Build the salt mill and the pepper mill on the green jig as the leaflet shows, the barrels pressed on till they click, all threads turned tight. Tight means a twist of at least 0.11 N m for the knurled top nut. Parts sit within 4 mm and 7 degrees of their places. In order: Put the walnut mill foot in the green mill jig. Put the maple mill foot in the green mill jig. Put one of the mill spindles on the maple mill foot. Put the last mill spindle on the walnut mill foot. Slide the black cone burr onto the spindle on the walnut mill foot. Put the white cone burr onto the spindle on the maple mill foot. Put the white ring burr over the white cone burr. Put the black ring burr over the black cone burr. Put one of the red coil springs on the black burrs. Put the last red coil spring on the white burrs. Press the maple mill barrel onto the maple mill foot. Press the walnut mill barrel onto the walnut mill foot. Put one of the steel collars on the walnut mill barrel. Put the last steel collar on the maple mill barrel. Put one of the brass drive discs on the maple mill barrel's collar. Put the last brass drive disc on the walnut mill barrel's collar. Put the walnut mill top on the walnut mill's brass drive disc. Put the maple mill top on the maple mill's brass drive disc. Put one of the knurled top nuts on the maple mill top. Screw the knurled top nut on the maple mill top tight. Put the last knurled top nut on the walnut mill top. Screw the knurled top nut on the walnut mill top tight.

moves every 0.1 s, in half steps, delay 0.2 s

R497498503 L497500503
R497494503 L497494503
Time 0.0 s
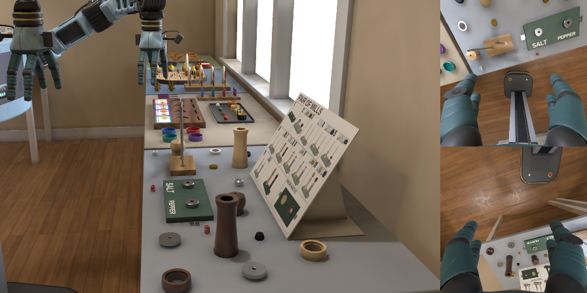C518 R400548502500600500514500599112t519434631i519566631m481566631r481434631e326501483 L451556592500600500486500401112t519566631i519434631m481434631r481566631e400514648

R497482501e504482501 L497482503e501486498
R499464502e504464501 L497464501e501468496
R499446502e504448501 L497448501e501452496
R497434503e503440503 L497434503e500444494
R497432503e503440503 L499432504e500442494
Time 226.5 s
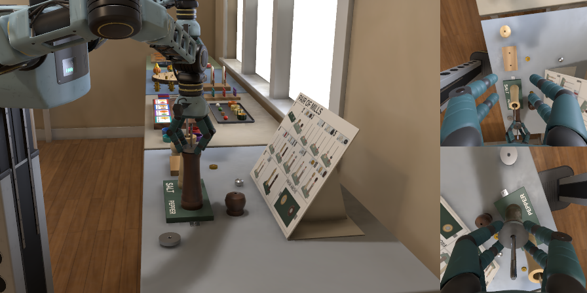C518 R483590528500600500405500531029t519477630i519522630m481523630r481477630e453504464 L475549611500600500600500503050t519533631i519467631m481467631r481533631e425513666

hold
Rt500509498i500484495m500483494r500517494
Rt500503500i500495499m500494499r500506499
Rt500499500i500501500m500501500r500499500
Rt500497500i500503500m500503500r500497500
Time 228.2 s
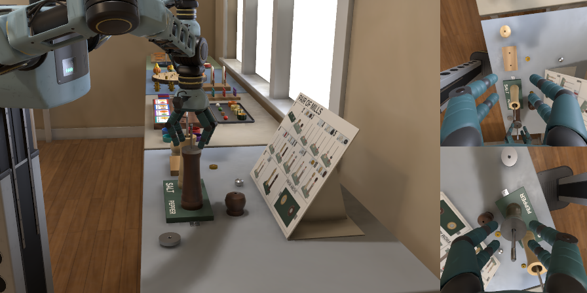C518 R483584528500600500405500531048t518468631i519532631m481532631r481468631e452502463 L475549611500600500600500503050t519533631i519467631m481467631r481533631e425513666

R498430499
R498440499
R498456499
R499474497
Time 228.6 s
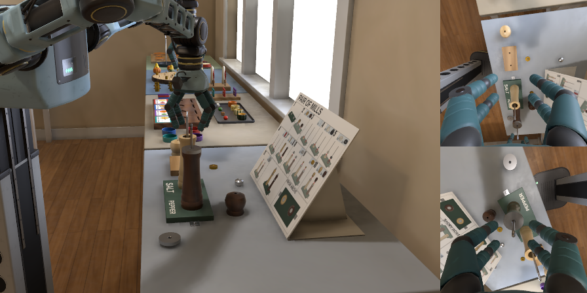C518 R483572528500600500405500531048t518468631i519532631m481532631r481468631e449497462 L475549611500600500600500503050t519533631i519467631m481467631r481533631e425513666

hold
hold
hold
hold
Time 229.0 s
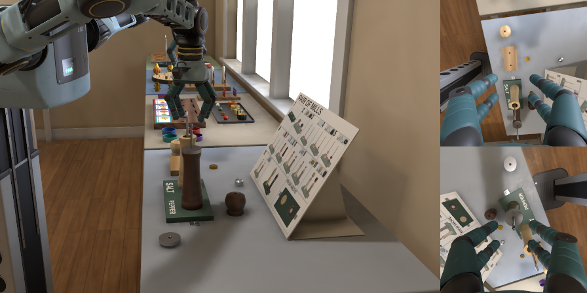C518 R483568528500600500405500531048t518468631i519532631m481532631r481468631e448495461 L475549611500600500600500503050t519533631i519467631m481467631r481533631e425513666

R494504492t500498500i500502500m500502501r500498501
R493512483
R488528462m500501500
R482544441
R479558421
R474568409
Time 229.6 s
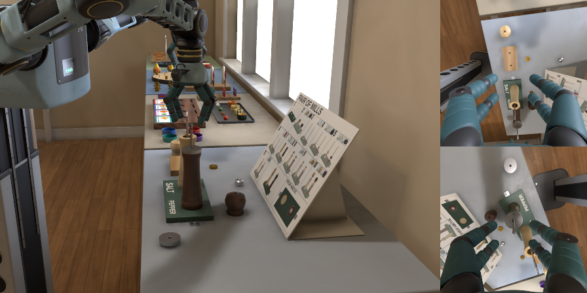C518 R482571524500600500405500531051t518466631i519534631m481534631r481466632e447496457 L475549611500600500600500503050t519533631i519467631m481467631r481533631e425513666

R472574404
R472578404
R472582408
R474588415
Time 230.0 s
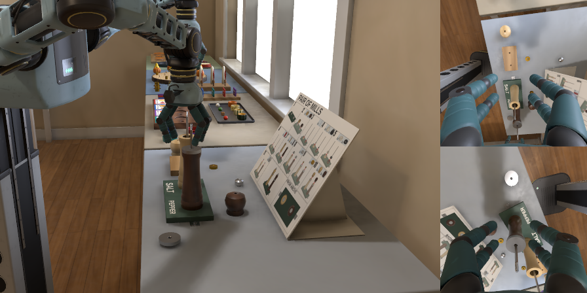C518 R479580512500600500405500531051t518466631i519534631m481534631r481466632e444500449 L475549611500600500600500503050t519533631i519467631m481467631r481533631e425513666

R478596423e476564452
R479604432e478578454
R483608439e483582464
R483608445e483580471
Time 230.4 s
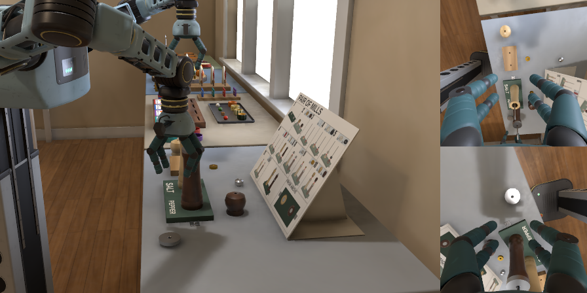C518 R475597496500600501405500531051t518466631i519534631m481534631r481466632e438511437 L474549611500600500600500503050t519533631i519467631m481467631r481533631e425513666

R485598457e488566481
R488584468e493554489
R493560483e500536500
R496538492
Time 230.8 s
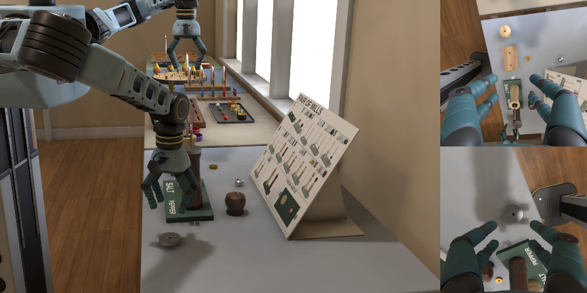C518 R473612489499600500405499531051t518466631i519534631m481534631r481466632e436520433 L475549611500600500600500503050t519533631i519467631m481467631r481533631e425513667

R497520497
hold
hold
hold
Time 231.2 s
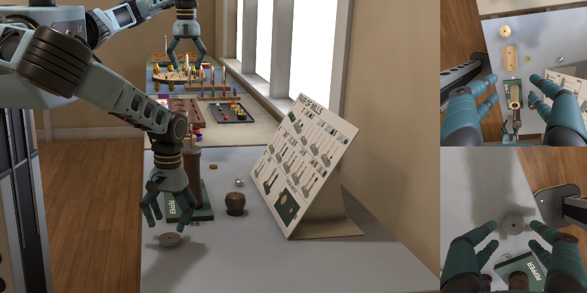C518 R473620486500600500405500531051t518466631i519534631m481534631r481466632e436525433 L475549611500600500600500503050t519533631i519467631m481467631r481533631e425513666

hold
hold
hold
R499498502
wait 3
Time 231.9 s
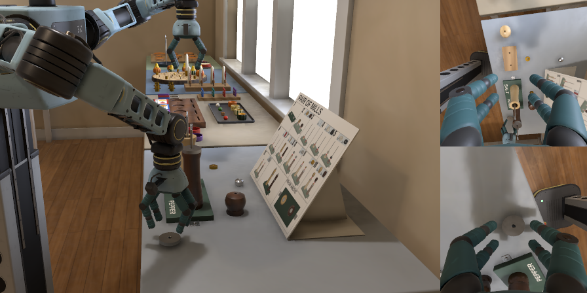C518 R473620487500600500405500531051t518466631i519534631m481534631r481466632e436525433 L475549611500600500600500503050t519533631i519467631m481467631r481533631e425513666

R498504499
R498512499
R498524499
R498532499
R500538500e502536505
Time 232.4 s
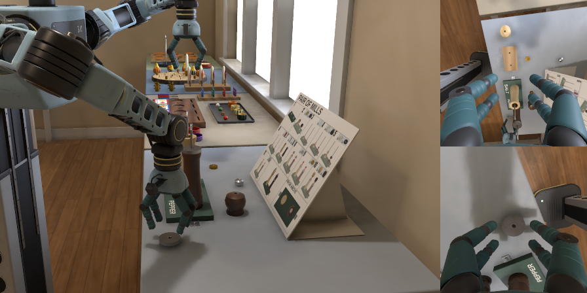C518 R473622487500600500405500531051t518466631i519534631m481534631r481466632e436525433 L475549611500600500600500503050t519533631i519467631m481467631r481533631e425513666

R498540499
R498534499
R498526499
hold
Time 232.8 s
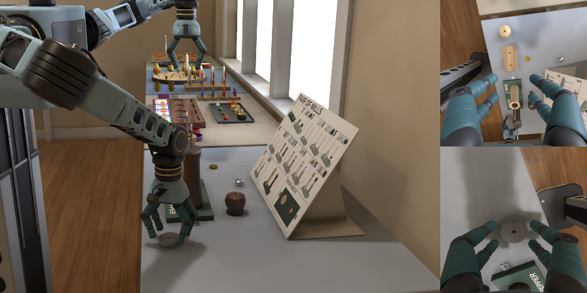C518 R473628487500600500405500531051t518466631i519534631m481534631r481466632e437529434 L475549611500600500600500503050t519533631i519467631m481467631r481533631e425513666

R497506501
hold
hold
R498500499
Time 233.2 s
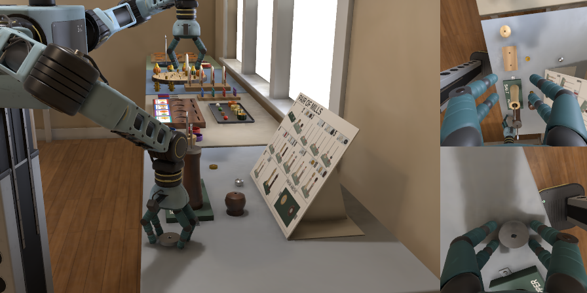C518 R473630487500600500405500531051t518466631i519534631m481534631r481466632e437532435 L475549611500600500600500503050t519533631i519467631m481467631r481533631e425513666

hold
Rt500511500i500489500m500489501r500511500
Rt500504499i500494499m500494499r500506499
Rt500504500i500496500m500496500
Rt500502499i500498499m500498499r500503499
Rt500507499i500491498m500491498r500510498
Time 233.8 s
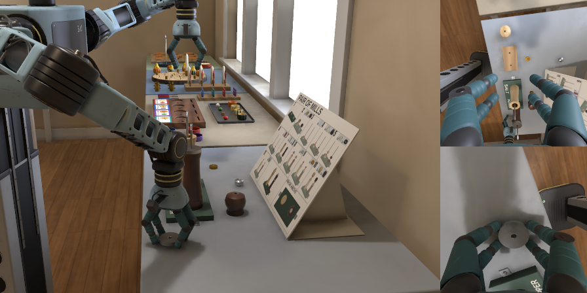C518 R473630487500600500405500531040t518472631i519528631m481527631r481472631e437532435 L475549611500600500600500503050t519533631i519467631m481467631r481533631e425513666

Rt500504500i500495500m500496500r500504500
Ri500495499m500496499r500504499
Rt500507498i500489497m500489497r500510497
Rt500512496i500481494m500481494r500518494
Ri500482494
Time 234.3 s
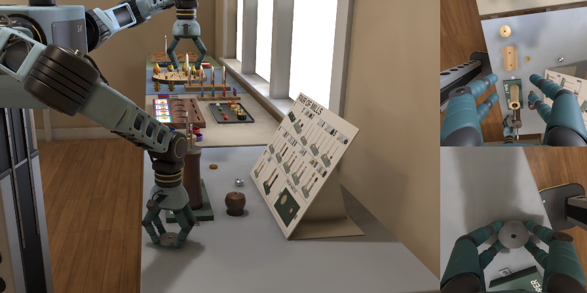C518 R473630487500600500405500531034t518474631i519525631m481525631r481475631e437532435 L475549611500600500600500503050t519533631i519467631m481467631r481533631e425513666

R498496499m500483495
R498492499
R497482503
R496466507
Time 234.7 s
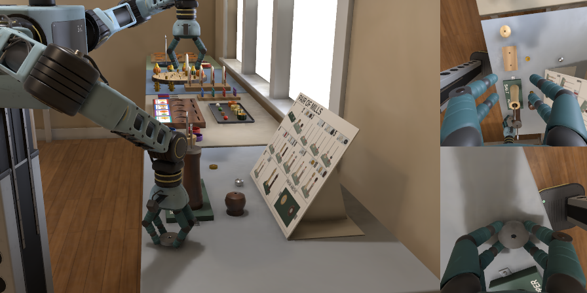C518 R473630487500600500405500531031t519476630i519523630m481523630r481477630e437532435 L475549611500600500600500503050t519533631i519467631m481467631r481533631e425513666

R491444520
R485424537
R481406555
R476394570e518456515 Le503500499
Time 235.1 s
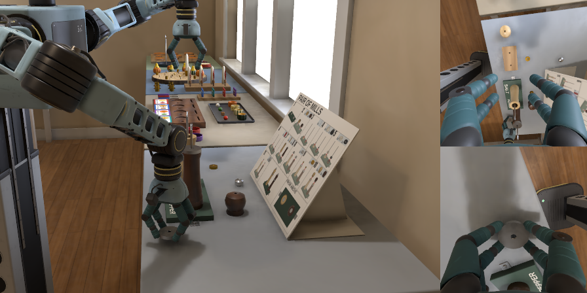C518 R472626488500600500405500531031t519476630i519523630m481523630r481477630e436530434 L475549611500600500600500503050t519533631i519467631m481467631r481533631e425513666

R473388578e523452520
R470386581e526452528
R470384583e530450536
R470384583
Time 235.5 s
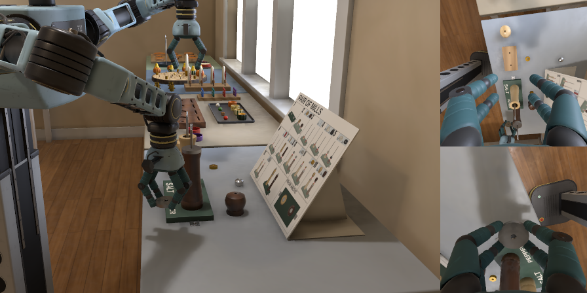C518 R469610498501600500405501531031t519476630i519523630m481523630r481477630e438523435 L475549611500600500600500503050t519533631i519467631m481467631r481533631e425513666

R471384583
R471386583
R479392586
R490402592
